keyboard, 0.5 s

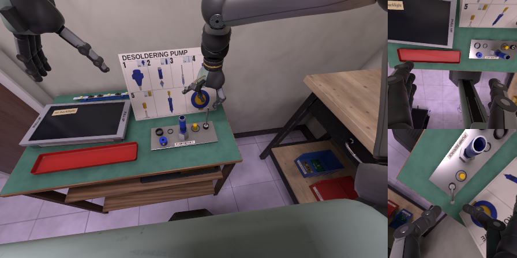R 58 398 420, 0 100 0, -81 0 59, 37, tips 0 -28 145, 23 102 129, 0 26 147, -23 102 129. L -305 208 338, 0 100 0, 99 0 12, 126, tips 0 76 145, 23 -74 147, 0 -74 147, -23 -74 147. Camera 580, 0 81 59, 100 0 0

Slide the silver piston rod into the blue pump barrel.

R> f31 w1 x18 thumb 0 2 0 index 0 1 -1 middle 0 -3 0 ring 0 1 -1
